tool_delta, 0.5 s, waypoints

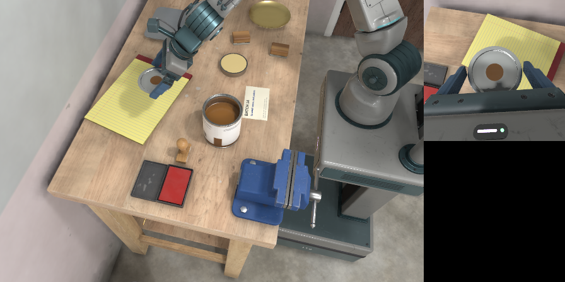R -153 666 594, -60 80 -3, -5 1 100, 104. Camera 817, 0 86 51, 100 0 0

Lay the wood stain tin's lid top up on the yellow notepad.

R507524605498500503494
